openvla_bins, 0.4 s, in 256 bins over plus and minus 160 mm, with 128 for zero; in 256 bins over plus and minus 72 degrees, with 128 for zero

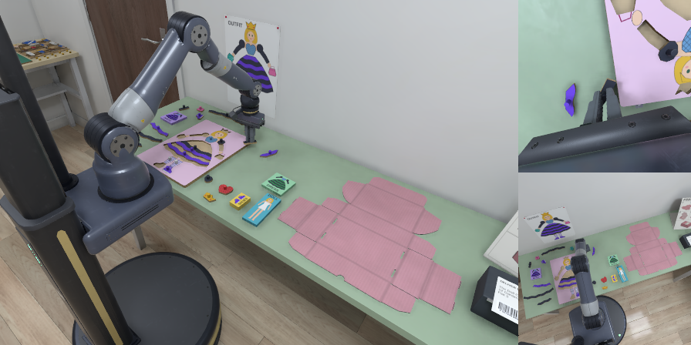R -37 -140 1328, -2 79 61, -85 -33 40, 10. Base. Camera 763, 2 -79 -61

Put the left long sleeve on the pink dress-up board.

64 104 140 128 131 131 0 128 128 128
